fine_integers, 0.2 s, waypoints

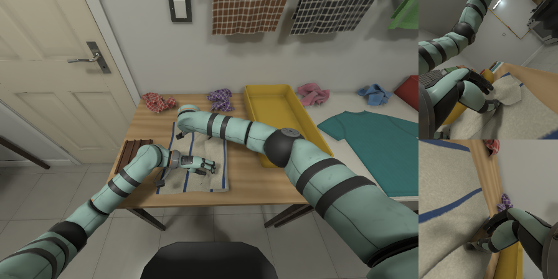R 603 0 37, 0 -47 -88, 100 7 -4, 21, tips 13 23 104, 18 57 105, 3 57 105. L 404 5 35, 0 -57 -82, 0 82 -57, 22, tips 13 -22 104, 18 -57 106, 3 -57 105. Base. Head 0 43. Camera 152 1 542, 62 0 -78, 0 -100 0
60296,-35,3682,18732,20349,-5053,2145,1291,2267,10406,1768,5683,10517,347,5660,10514,40446,497,3471,72,-29950,9453,2248,1274,-2195,10393,1771,-5719,10558,337,-5687,10515,0,0,0,-11,7497

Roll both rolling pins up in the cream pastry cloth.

60311,65,3791,18741,20418,-5089,2157,1291,2232,10412,1765,5691,10515,340,5620,10533,40445,505,3471,73,-29954,9425,2362,1232,-2174,10399,1771,-5671,10558,337,-5686,10495,-35,20,3,-3,7497
